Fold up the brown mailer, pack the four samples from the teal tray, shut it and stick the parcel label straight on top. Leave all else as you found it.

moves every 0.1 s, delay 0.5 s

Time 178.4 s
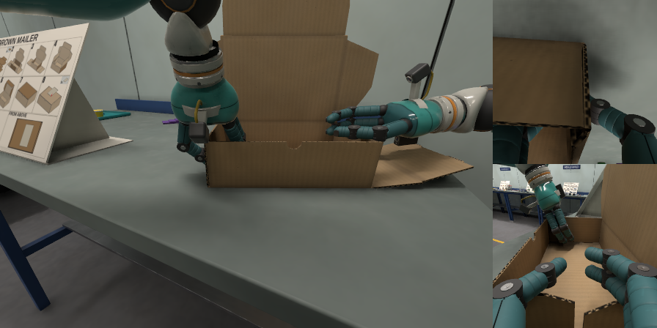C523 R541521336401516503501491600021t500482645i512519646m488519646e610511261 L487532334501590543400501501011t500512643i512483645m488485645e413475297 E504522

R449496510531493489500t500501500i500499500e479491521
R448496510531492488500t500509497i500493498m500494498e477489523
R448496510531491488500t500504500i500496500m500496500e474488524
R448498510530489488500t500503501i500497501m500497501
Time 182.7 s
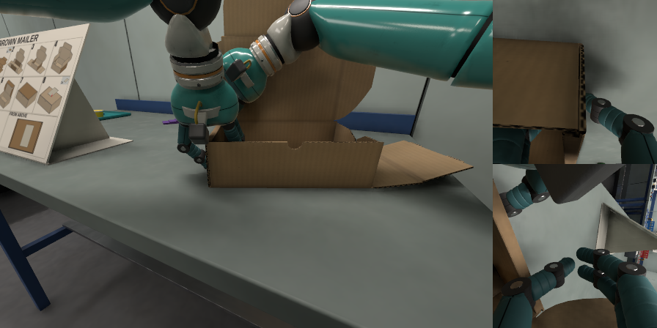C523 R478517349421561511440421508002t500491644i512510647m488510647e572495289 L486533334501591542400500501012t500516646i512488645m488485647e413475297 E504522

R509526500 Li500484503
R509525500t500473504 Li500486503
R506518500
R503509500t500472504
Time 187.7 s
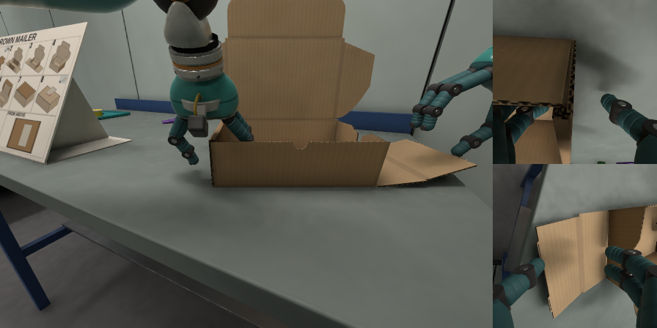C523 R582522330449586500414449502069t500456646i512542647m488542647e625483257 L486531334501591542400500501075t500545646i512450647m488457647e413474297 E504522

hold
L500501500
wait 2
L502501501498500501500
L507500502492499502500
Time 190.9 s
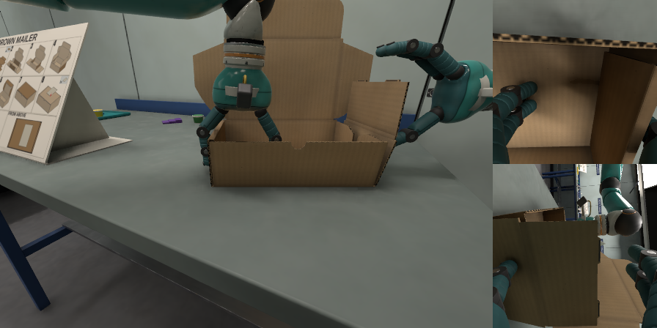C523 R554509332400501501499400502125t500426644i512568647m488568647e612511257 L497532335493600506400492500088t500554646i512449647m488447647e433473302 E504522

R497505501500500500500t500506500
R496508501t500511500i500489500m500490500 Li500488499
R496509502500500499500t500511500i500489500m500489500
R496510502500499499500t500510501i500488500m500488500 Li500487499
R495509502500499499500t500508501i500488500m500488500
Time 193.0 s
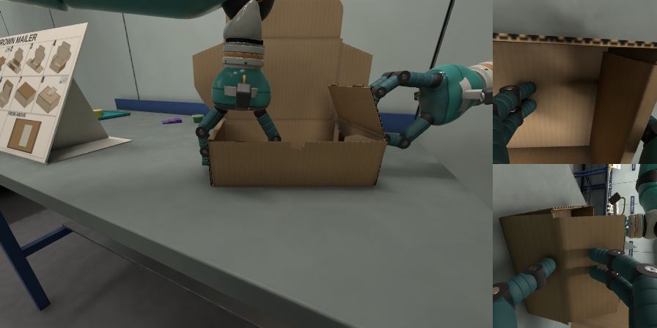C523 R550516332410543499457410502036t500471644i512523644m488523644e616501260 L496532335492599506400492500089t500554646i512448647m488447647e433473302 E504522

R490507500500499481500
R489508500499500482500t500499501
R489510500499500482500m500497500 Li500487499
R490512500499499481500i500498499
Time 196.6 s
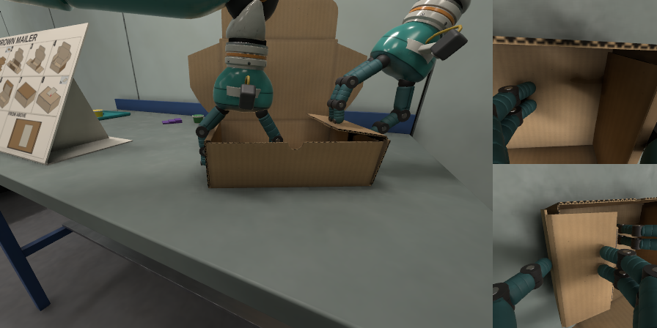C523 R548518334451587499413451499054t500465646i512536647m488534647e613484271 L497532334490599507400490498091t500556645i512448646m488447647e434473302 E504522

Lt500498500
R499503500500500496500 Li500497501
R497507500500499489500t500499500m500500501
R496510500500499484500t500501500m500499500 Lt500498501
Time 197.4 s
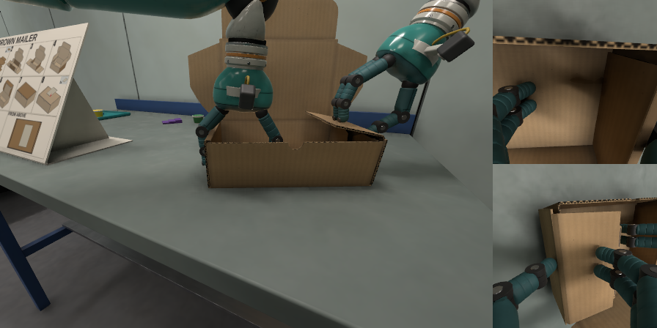C523 R548519334454589500411454498043t500471645i512531646m488530646e611483272 L496532334490599507400491498090t500554645i512448646m488447647e434473302 E504522

R501506501t500503500i500497500m500495500 Lt500499500
R501503501500500498500t500503500i500496500
Rt500503500m500495500 Li500497501
Rt500504499m500495499
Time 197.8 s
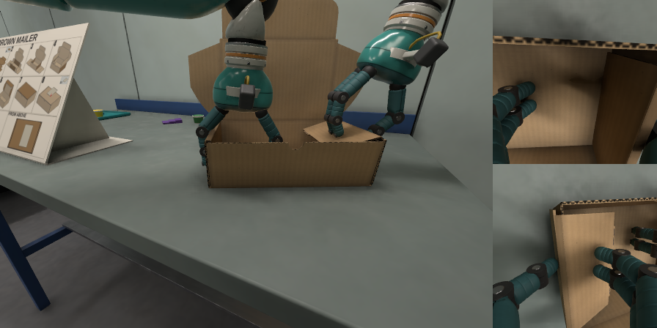C523 R547523334476597500403476498037t500474644i512528646m488528646e606480277 L496532334490599507400491498089t500554646i512447646m488447647e434473302 E504522

Ri500497499m500495499
Rt500504499i500496499
Li500496501
R500502501501500499500i500497500m500495499
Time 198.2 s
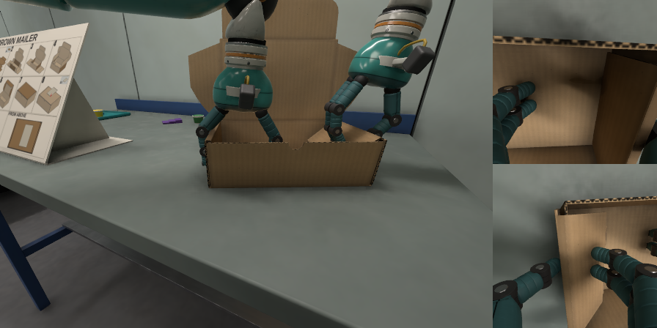C523 R548525334484599500401484498031t500477645i512526646m488525646e605479278 L496532334491599507400491498090t500554646i512447646m488447647e434473302 E504522

R500505500505501495500t500504499m500494499
R500509500508501491500t500505499i500497500e501496499
R500511500510501489500t500505499i500496500m500494499
R500510500511501490500t500506499i500495499m500494499
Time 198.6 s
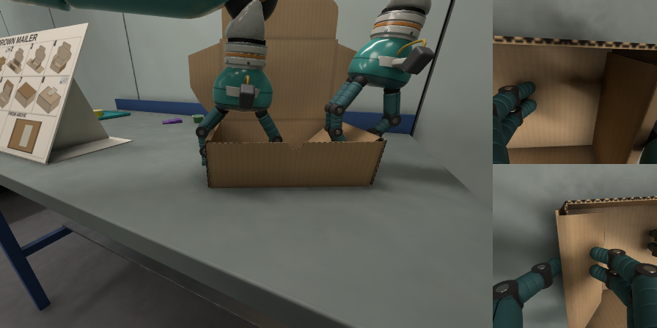C523 R548525334484599500401484498030t500478645i512524646m488524646e605479278 L496532334491599507400491498090t500554646i512447647m488447647e434473302 E504522

R501511499512501494500t500506499i500494499m500494499
R503511499514500498500t500507498i500494499m500494499
R504510499515500500500t500508498i500494499m500494499
R504508499514500500500t500508498i500494499m500493499 Li500495500
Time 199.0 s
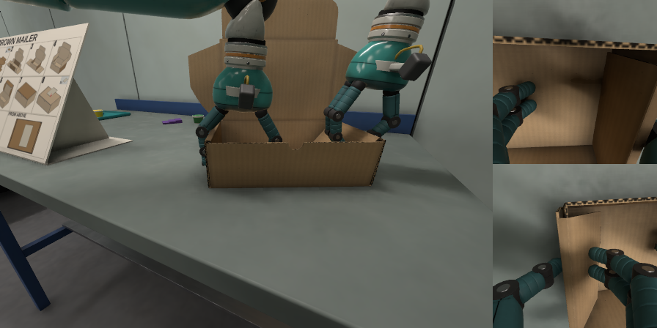C523 R548527334493599508400493497025t500481644i512523646m488521646e605479278 L496532334491599507400491498090t500554646i512447647m488447647e434473301 E504522

R503507500508500500500i500493498m500492498
R503507501t500508497i500491498m500491497
R503509501501501500500t500509497m500491497
R503511501502501499500t500510496i500490498m500490497
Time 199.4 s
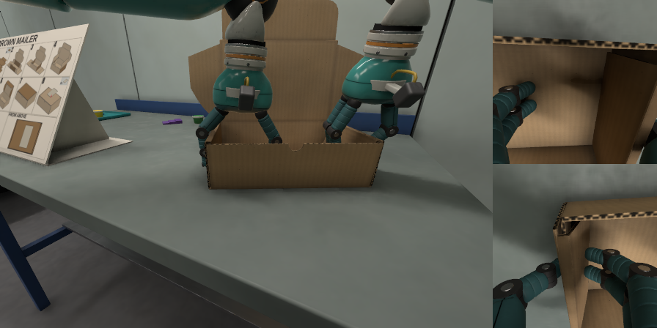C523 R549530334500596528400501497017t500484643i512519645m488517645e610480274 L496532334491599507400491498090t500554646i512447647m488447647e434473301 E504522

R503513501502500499500
R503515501t500512495i500489497m500489496
R504517501501500499500
R504518501t500513494i500488497m500488496 Lt500500499
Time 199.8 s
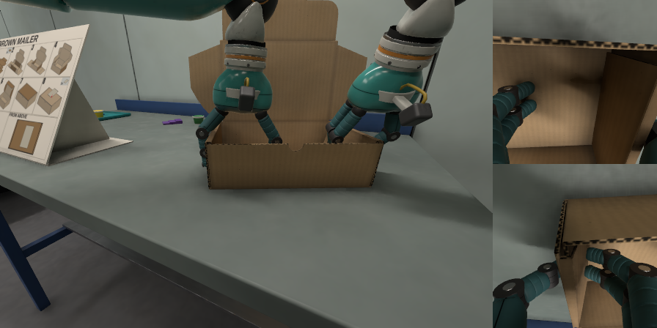C523 R549531334500592538400501497016t500485644i512519645m488517646e612481272 L496532334491599507400491498089t500554646i512447646m488447647e434473302 E504522

R504518501499501499500
Rt500515494i500487497 Lt500501500i500496501
Rt500516493m500487496
Ri500486496
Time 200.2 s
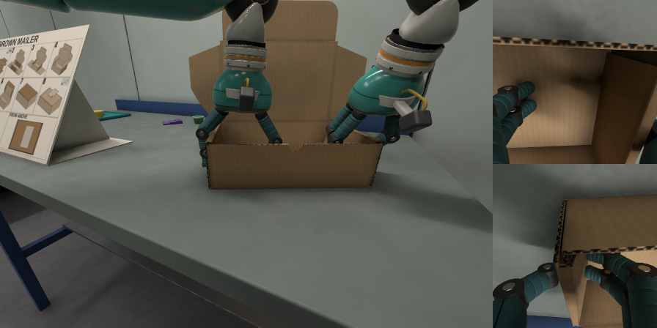C523 R549531334499591542400501497016t500485643i512519645m488516645e613482271 L496533335491599507400491498089t500554646i512447646m488447647e434473302 E504522

Rt500517493i500485496m500486496 L500507500
L497501500i500496500
Rt500519491i500484495m500485495 L493494500499500503500
L488489501500499503500
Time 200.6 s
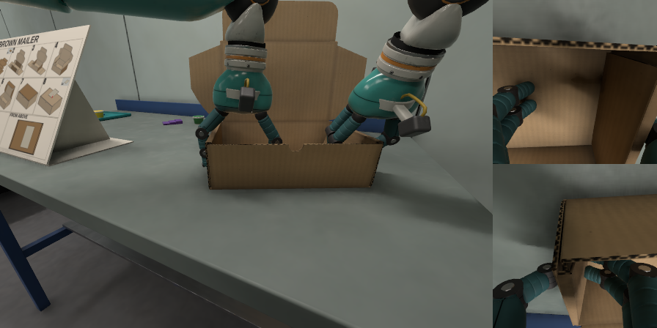C523 R549532334499590544400500497015t500485643i512519644m488516644e613483271 L496532335491599507400491498090t500554645i512447647m488447647e434473302 E504522

Rt500520491i500483495m500483495 L486483502i500502500
L490471502i500503500
L497458503i500503500
L501453503
L507457504499500498500t500496500i500504500m500504500
L523474509500499489500i500505500e508488501
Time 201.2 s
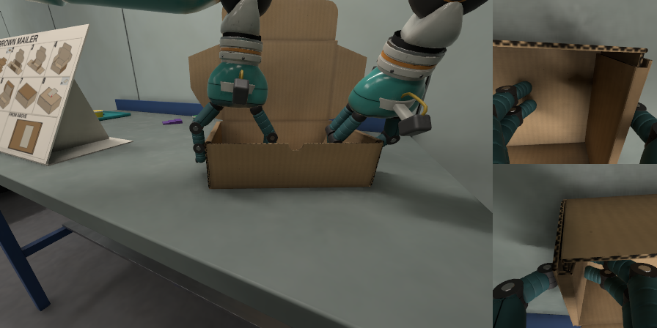C523 R548531334499590544400500497015t500485643i512519644m488516644e613483271 L492529334488599507401489497092t500554645i512443647m488447647e430471302 E504522

L540491514500499481500t500491500i500509500m500509500e510501502
L547500516500498478500t500490500i500512500m500512500
L549502517500498477500i500512500m500512500
L549503517501498477500t500494500i500512500m500512500
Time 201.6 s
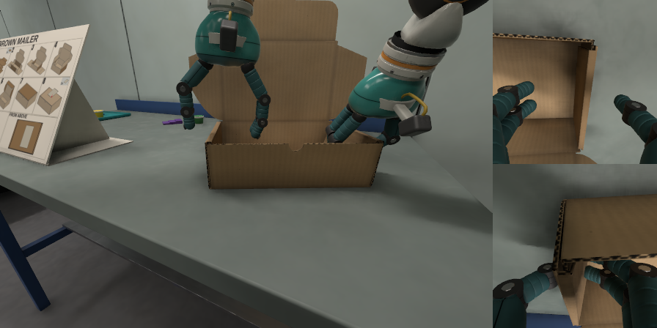C523 R548532334499590544400500497015t500486643i512519644m488516645e613483271 L491511334488599507401489497090t500554645i512446647m488447647e430461301 E504522

L549504517501498476500t500495500i500512500m500512500
L549504517501498476500t500492500i500512500m500512500
L549505517501498476500t500488500i500512500m500512500
L549505517501498476500t500488500i500512500m500513500e517523498
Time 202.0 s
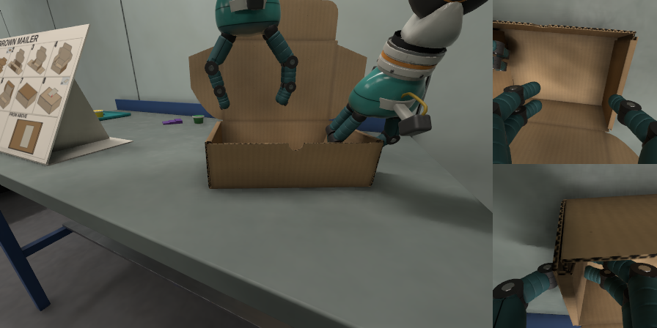C523 R548531334499590544400500497015t500486643i512519644m488516645e613483271 L511506340520598507402520495067t500543645i512459647m488460647e435464302 E504522

L549505517501498476500t500488500i500512500m500513500
L548507517501497477500t500488500i500513500m500512500
L543512515501497480500t500488500i500506500m500506500
L527518510501498488500t500491500m500502499
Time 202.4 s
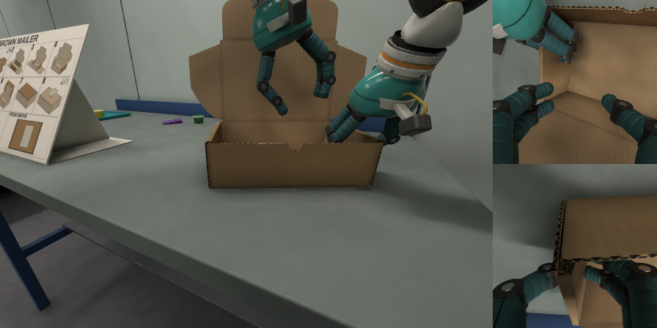C523 R549531334499590544400500497015t500486643i512519644m488516645e613483271 L530506345548587508413548493048t500537645i512471647m488472647e442474302 E504522

L511522504t500493497i500507497m500508497
L501520502500500499500t500497500i500503500m500502500
L498516502500500499500t500495498i500504498m500504499
L496513502t500488495i500509496m500508496
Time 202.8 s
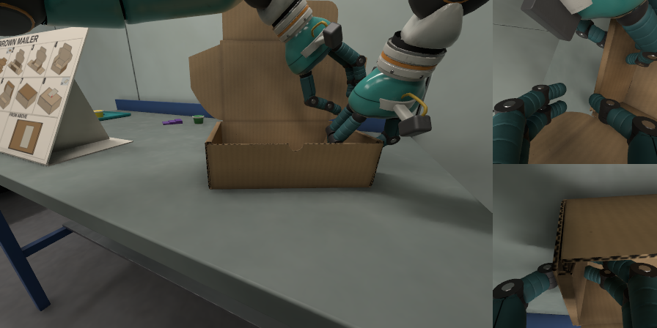C523 R549532334499590544400500497015t500486643i512519644m488516645e613483271 L552508351574567511434574491018t500521646i512486647m488486647e452484300 E504522

L496514502t500483491i500515493m500515493
L498511502t500492496i500510496m500510496
Lt500512507i500494503m500494503
Lt500516508
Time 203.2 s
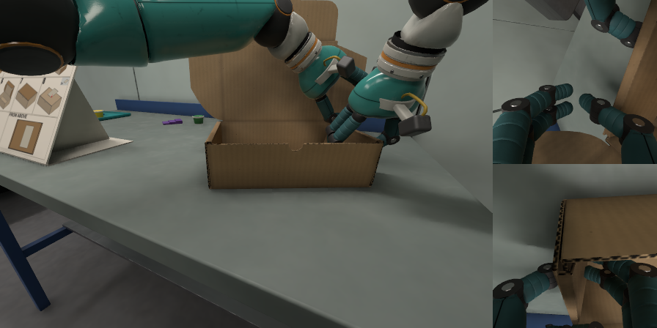C523 R549532334499590544400500497015t500486643i512519644m488516645e613483271 L556515353579561512440580491002t500510644i512490646m488491646e454489298 E504522

Lt500517508
Lt500517507
L499511503t500517505
Lt500517505
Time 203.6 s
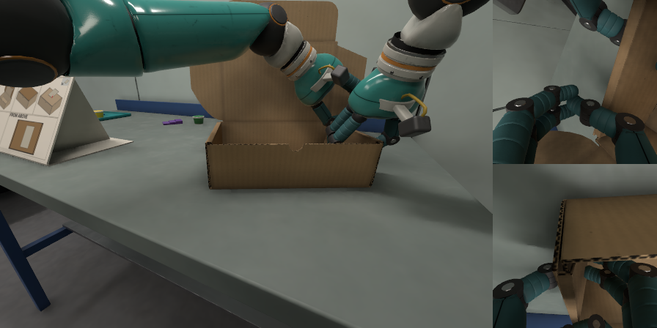C523 R549532334499590545400500497015t500486643i512519644m488516645e613483271 L555516353579561512440580491000t500500639i512495644m488496644e453490298 E504522

R504516501 L499511502t500517504
R503514501498500499500 L500508502t500517504
R503511501 L502505502
R502509501499500498500 L503502502t500515503
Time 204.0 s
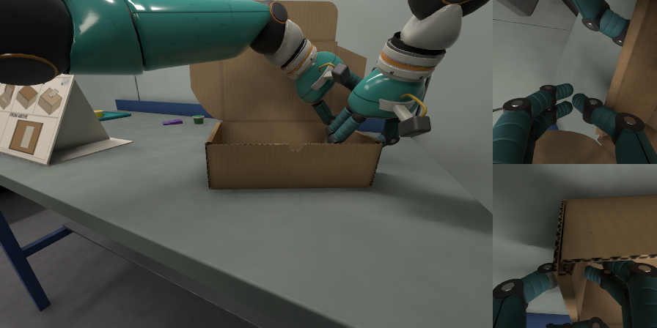C523 R549532334499589545400500497015t500486643i512519644m488516645e613483271 L555515353579561512440580492000t500507645i512490646m488490647e453490298 E504522

R502507501 L504500502
R501504501500501499500 L502501502t500509501
R501502501 Lt500504500
R500502501500500499500 L500504501t500501500
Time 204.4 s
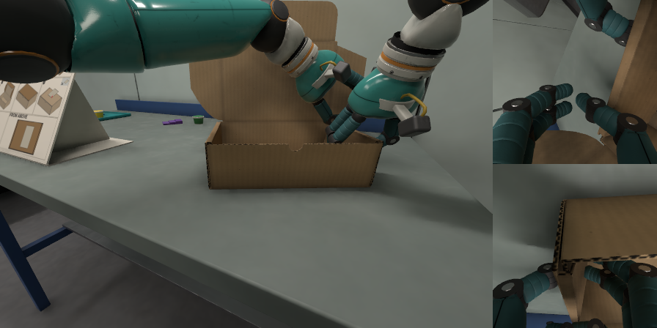C523 R548531334499590545400500497015t500485643i512519645m488516645e613483271 L556514353578561512440579492006t500513647i512490646m488490647e454489299 E504522

Lt500498500
Rt500521490m500485494 Lt500497500
Lt500496499
Lt500495499
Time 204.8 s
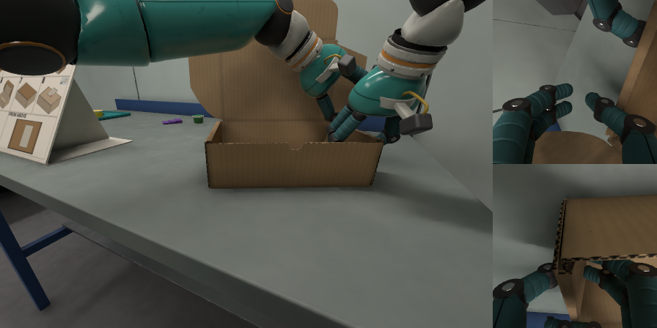C523 R548531334500589545400501497014t500486643i512517645m488515645e613482271 L557513353578561512440579491014t500521648i512490646m488490647e454488298 E504522

L500503500t500495499
Rt500521489i500485495m500484494 Lt500496499
Lt500497499
R500502500i500487496m500484494
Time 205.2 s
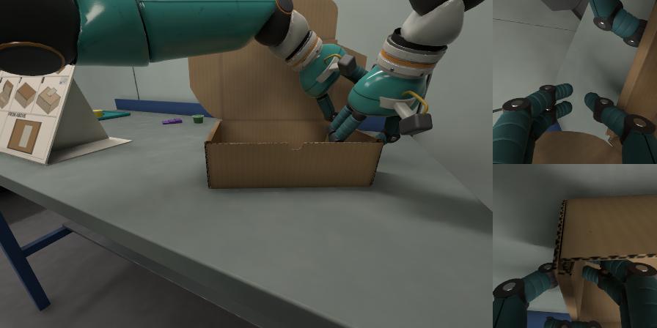C523 R549531334500589545400502497011t500487643i512515644m488513645e613482271 L557513353578561512440579491011t500518647i512490646m488490647e454488298 E504522

hold
R501502500 L499502499
R501503499 L499502498
hold
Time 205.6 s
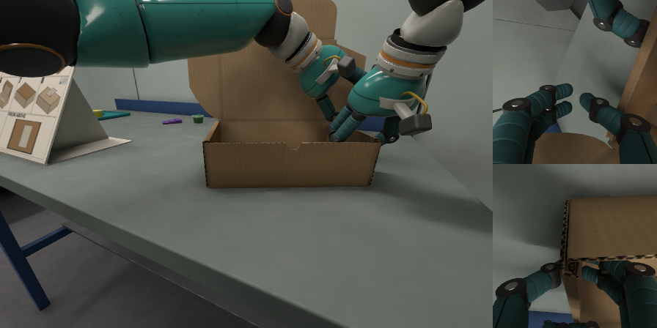C523 R548531334500589545400502497004t500491642i512512644m488511644e613482271 L557513353578561512440579491006t500513646i512490646m488490647e454488298 E504522

hold
R501503500
L498506500500501500500
Rt500516492i500488495m500486494 L495511500
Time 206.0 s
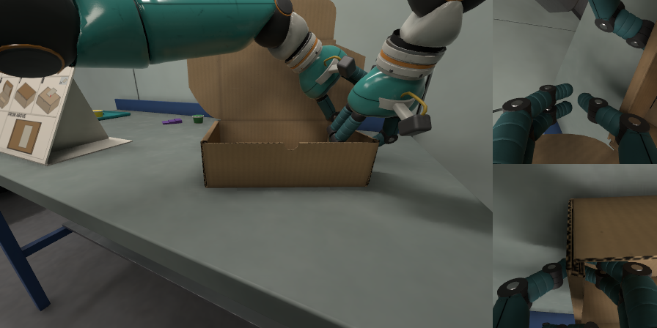C523 R548531334500589545400502497004t500491642i512512645m488511645e613482271 L557514352579561512440579491005t500512646i512490646m488490647e454489298 E504522

Rt500512495i500491497m500489496 L494513501
Rt500509497i500494498m500491497 L494515501t500504501
Rt500507497i500495498m500493497 L494518501t500507502
Rt500504499i500497499m500494498 L494519501t500511503
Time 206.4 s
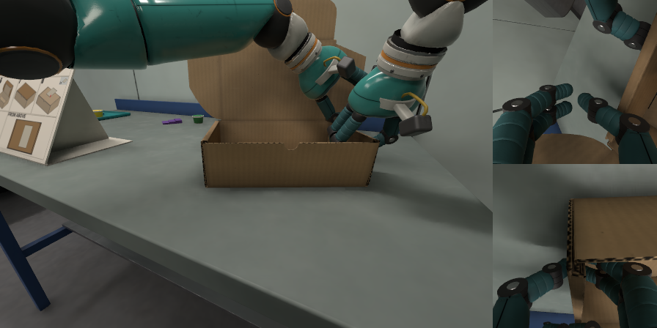C523 R548531334500589545400502497004t500491642i512512645m488511645e613482271 L556514352579561511440580492004t500511645i512490646m488490647e454489298 E504522

Rt500501500i500498499m500496498 L494518501t500514505
Rt500499501i500499500m500497499 Lt500518506
Rt500498501i500500499m500498499 Lt500520506
Rt500498501i500501500m500499500 L496517502t500522507
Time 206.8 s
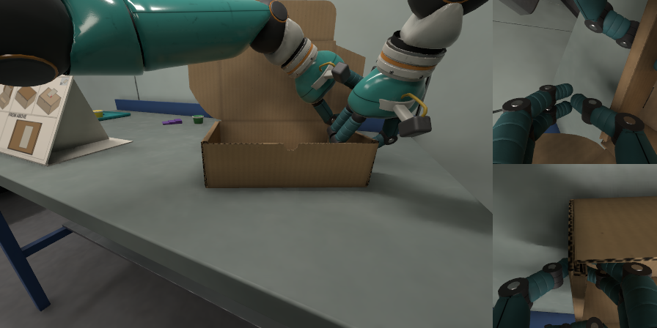C523 R548532334500589545400502497005t500491643i512513645m488512646e613483271 L555516352579560511440580492000t500502642i512490646m488490647e452490298 E504522

Rt500498501 L496517502499500500500t500524507e496506499
Rt500499500m500499500 Lt500526507
Rt500496501i500500501m500501500 Lt500527506
Rt500502501i500502501 L495517502t500527506
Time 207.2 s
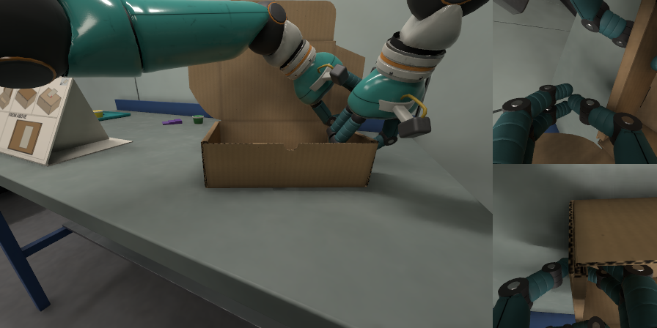C523 R548532334500589545400502497008t500489644i512514645m488513646e613483271 L555516352579561511440579493000t500501642i512490646m488490647e452491298 E504522

R500502501t500504499i500498500m500496499 L495510502t500527506
R500503500500500499500t500514494i500491496m500489496 L496501501t500527505
R501503501t500520489i500484493m500482493 L498487497t500524504
R501501501500500499500t500520488i500483492m500481491 L498475492
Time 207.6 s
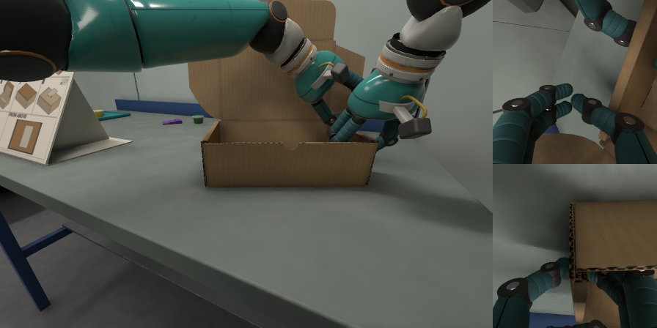C523 R549532334500589545400502497011t500487645i512515646m488514646e613483271 L555515352578561511439579493000t500506644i512490646m488490647e452489299 E504522

Ri500483493m500481492 L490468484499500501500t500508501
R500501499 L478471478499499504500t500490498i500496500m500496500
R502501492t500520489i500484494 L466481474498498506500t500484497e459487503
R504501485500501500500 L458491472497497507500t500488497i500494500m500494500e455489500
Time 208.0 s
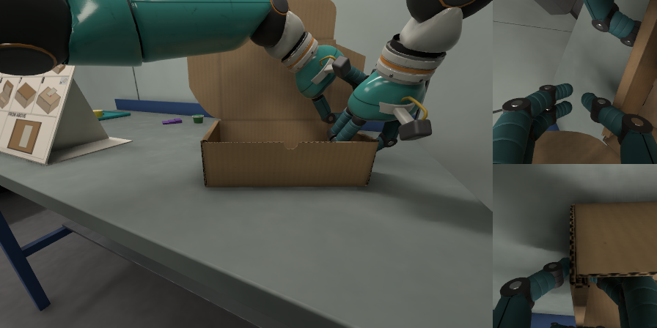C523 R549532334501589545400503497005t500492643i512513645m488513645e613483271 L555512352578562511438578492018t500525648i512490646m488490647e452487299 E504522

R505501481500502500500 L454495472497498508500i500496500e456490497
R505501480500502500500 L454495472497498509500t500500499i500495500m500495500
R505502481500502500500 L455495472496498509500t500502499
R505501481500502499500 L455494471496498509500t500503499i500496500m500496500
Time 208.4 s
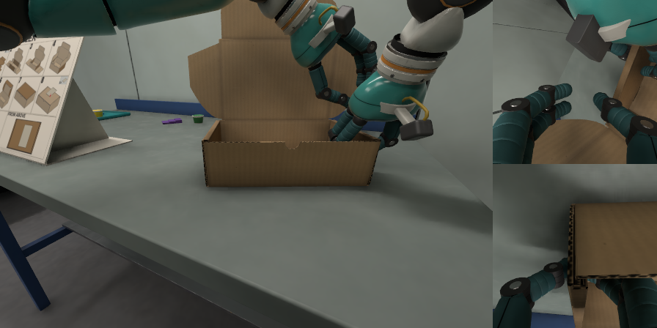C523 R550532331501589545400503497004t500492643i512513645m488512645e614483270 L543500341573567512434574489017t500521647i512486646m488487647e439482301 E504522

R505501481499502499500 L455495472496498509500t500503500i500497500m500497500
R506501481 L454495472496497509500t500504500i500496500m500496500
R506501481500501500500 L455495472497497509500t500504500i500496500m500496500
R505501482500502500500t500515492i500487494m500487494 L455494472497498509500t500504500i500496500m500496500e467482484
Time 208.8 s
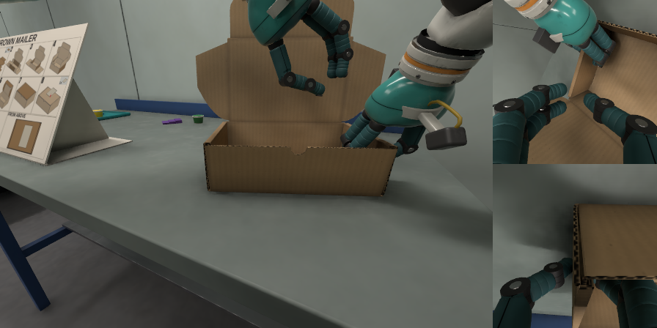C523 R551533324502589546400503500004t500492643i512513645m488511645e618482266 L526498331565575512427566484021t500519646i512482646m488482647e421477299 E504522

R503502489t500505498i500495499m500496499 L455494472496498509500t500504500i500496500m500496500
Rt500499500i500501500m500501500 L455494472496498509500t500504500i500496500m500496500
Rt500498500i500502500m500502500 L454495472496498510500t500504500i500496500m500496500
R500502500t500497500i500503500m500503500 L455494472497498510500t500504500i500496500m500496500
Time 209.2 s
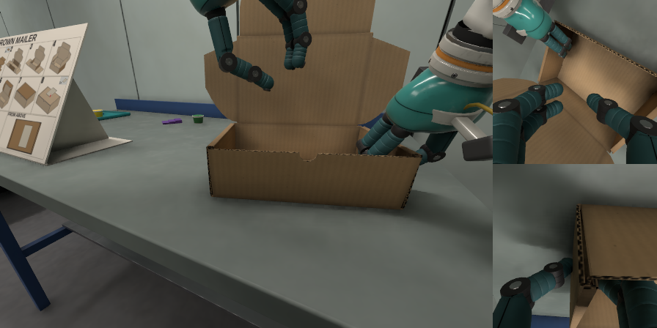C523 R554532316504589546400503503004t500492643i512513646m488511645e621482262 L505496318554583512420555477029t500524645i512477646m488478647e405472294 E504522

Rt500496500i500504500m500504500 L455494472497497509500t500504500i500496500m500496500
R499498500499500500500t500486501i500512500m500511500 L454494472496497509500t500504500i500496500m500496500
R497484501495501501500t500487501 L454494472496498509500t500504500i500496500m500496500
R494468502491501501500t500490501i500506500m500508500 L454494473497498509500t500504500i500496500m500496500
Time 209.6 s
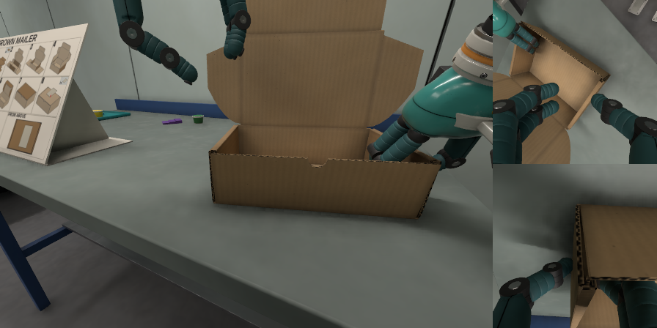C523 R555533313504589546400503504008t500490644i512515646m488513646e622482261 L485494306542590510414543472039t500529645i512473647m488473647e391465285 E504522

R492461502489501501500t500495501m500504501e490476516 L455494473497498509500t500504500i500496500m500496500e475478457
R494460498488501501500 L454494472496497509500t500504500i500496500m500496500
R501464483489501502500 L455494472496497509500t500504500i500496500m500496500
R508469467489501501500 L455494472497498509500t500504500i500496500m500496500
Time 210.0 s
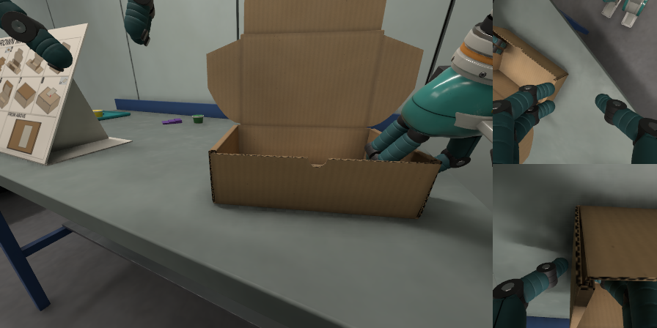C523 R554530313504590543400503504028t500478645i512525646m488522646e621480262 L465491294530595508411531467048t500533645i512468647m488468647e378457272 E504522

R514474458489501501500 L455494472497498510500t500504500i500496500m500496500
R515476455490500501500 L454494472497497510500t500503500i500496500m500496500
R516478455490500500500 L454495472497497509500t500504500i500496500m500495500e506474431
R516478455490501500500 L457495474497497509500e509481438
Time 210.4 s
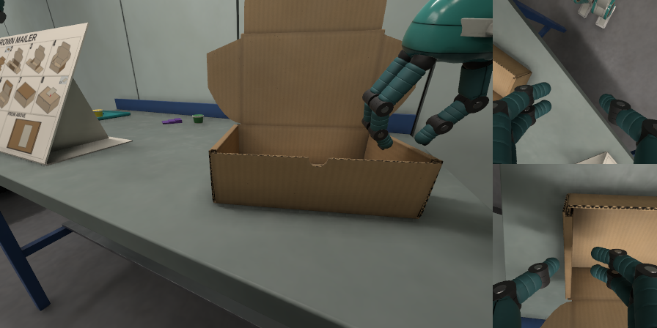C523 R553512308502597525400501506036t500473646i512526646m488526647e619470266 L443488280516599505409516461058t500539645i512463647m488463647e368448250 E504522

R516479455490501500500 L474497484i500498500m500498500
R515481458491500500500 L492499495
R509488474494500500500 L499500500499500501500
R503496491 L500500501
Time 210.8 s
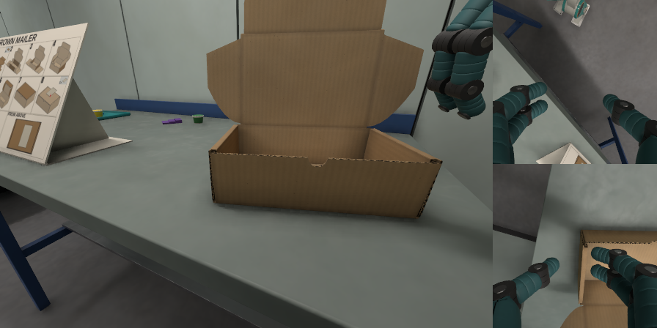C523 R558502291502599513400501506036t500473646i512526646m488526647e625462258 L425486270504600502410504457066t500542645i512459647m488459647e367435220 E504522

hold
R500500501499500500500
hold
R500501500
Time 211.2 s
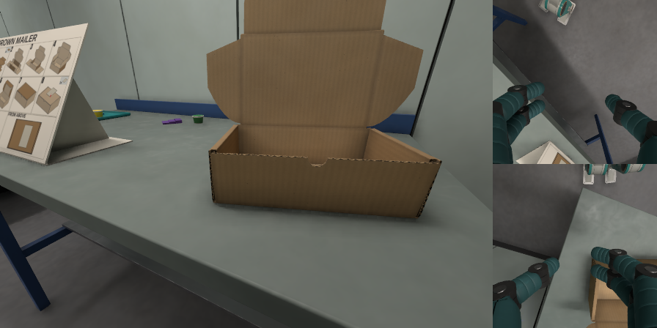C523 R564494275501600502400501507036t500473646i512526646m488526647e630455248 L418485265499600500410499456069t500544645i512458647m488457647e369433211 E504522

hold
hold
R500499500 L500499500
hold
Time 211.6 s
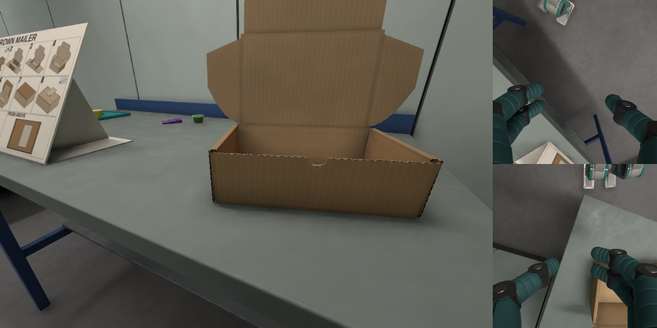C523 R564494274501600500400501507036t500473646i512526646m488526647e630455248 L418485265499600500410499456069t500544645i512458647m488457647e369433211 E504522

L500499501
hold
hold
hold
hold
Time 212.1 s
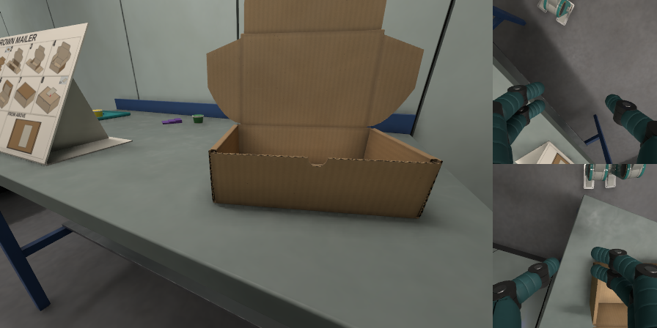C523 R564494274501600500400501507036t500473646i512526646m488526647e630455248 L418485265499600500410499456069t500544645i512458647m488457647e369433211 E504522

B500502500
B500503499
B500505497
B500506496
B500508496
B500510496
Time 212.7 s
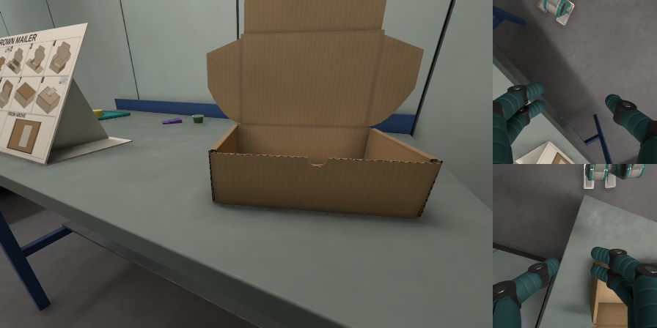C523 R564494274501600500400501507036t500473646i512526646m488526647e630455248 L418485266499600500410499456069t500544645i512458647m488457647e368433212 E504522

B500511495
B500512494
B500514493
B500516492
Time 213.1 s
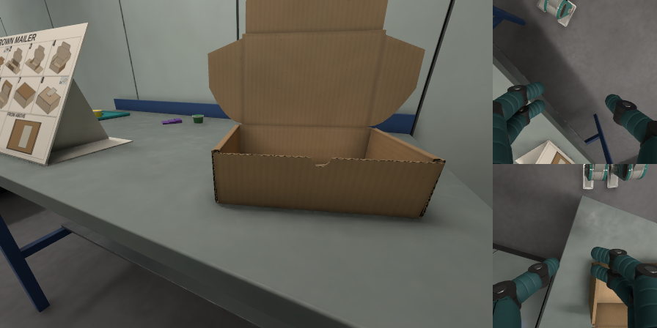C523 R564494274501600500400501507036t500473646i512526646m488526647e630455247 L418485266499600500410499456069t500544645i512458647m488457647e368433212 E504522

B500517491
B500519491
B500520490
B500521489
